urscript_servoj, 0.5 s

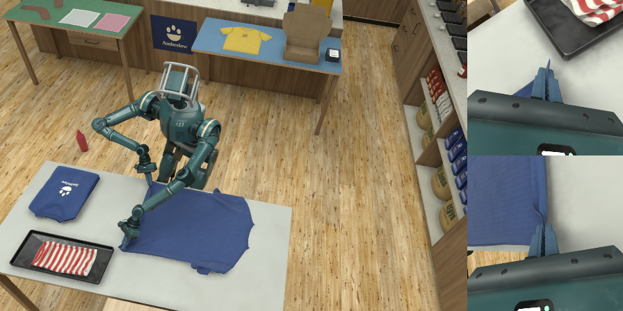R joints 74 36 -102 130 -142 59 85, 355 -5 839, 35 45 -82, 44 -85 -28, 3. L joints 84 10 -117 43 -120 33 38, 755 143 831, 74 2 -68, -29 -89 -35, 3. Torso joints 356. Base. Camera 1291 988 2618, -59 -29 -75, -51 86 7
servoj([1.3001, 0.6270, -1.7865, 2.2764, -2.4784, 1.0374, 1.4751]) # right
rq_move(248) # right
servoj([1.4577, 0.1741, -2.0442, 0.7569, -2.1028, 0.5804, 0.6601]) # left
rq_move(249) # left
set_torso([0.356])
set_base([0.000, 0.000, 0.0000])

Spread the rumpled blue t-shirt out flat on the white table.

servoj([1.2921, 0.6339, -1.7861, 2.2766, -2.4869, 1.0389, 1.4811]) # right
rq_move(243) # right
servoj([1.4503, 0.1590, -2.0426, 0.7327, -2.0934, 0.5797, 0.6437]) # left
rq_move(255) # left
set_base([0.000, 0.000, -0.0001])
